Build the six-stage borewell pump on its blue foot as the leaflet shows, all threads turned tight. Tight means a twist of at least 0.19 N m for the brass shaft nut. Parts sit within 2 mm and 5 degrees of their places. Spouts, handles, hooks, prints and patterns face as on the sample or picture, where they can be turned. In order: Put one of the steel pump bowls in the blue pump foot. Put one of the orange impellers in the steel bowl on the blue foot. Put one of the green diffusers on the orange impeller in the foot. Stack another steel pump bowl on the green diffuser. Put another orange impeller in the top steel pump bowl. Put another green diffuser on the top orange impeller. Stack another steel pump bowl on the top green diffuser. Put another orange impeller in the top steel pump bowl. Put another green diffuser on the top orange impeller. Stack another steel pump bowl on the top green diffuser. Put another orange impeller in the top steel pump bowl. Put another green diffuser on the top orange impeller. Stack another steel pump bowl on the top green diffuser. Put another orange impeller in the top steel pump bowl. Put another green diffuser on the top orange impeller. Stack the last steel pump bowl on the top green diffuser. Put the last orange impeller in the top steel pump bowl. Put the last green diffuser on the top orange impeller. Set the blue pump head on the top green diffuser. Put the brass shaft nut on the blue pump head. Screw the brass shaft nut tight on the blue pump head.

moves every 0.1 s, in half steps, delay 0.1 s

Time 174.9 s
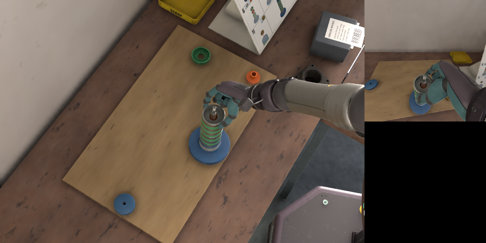C565 R527820402458587473445500583035t515512624i515579626m507546563r490543556l478542551e588705349

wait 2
R503502501t500506500i501494500
Rt499500500i500499500
Rt500498500i500502500
R504498502t500496500i500504500
R514492507t500490500i500511500m500499503r500499502l500499501
R528486517i500511500m500499506r500496504l501498505
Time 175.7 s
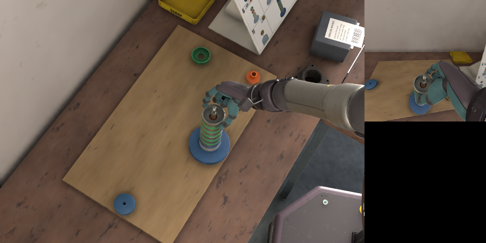C565 R527820402458587473445500583040t515509625i515583626m507545563r490543556l478542551e587705349

R546480530t500494500i500507500r500499505l500499504
R555476536t500499500m500500506r500499503l501498504
R545482528m500500505r500501504l501499504
Ri500499500m500499505r500500504l501499504
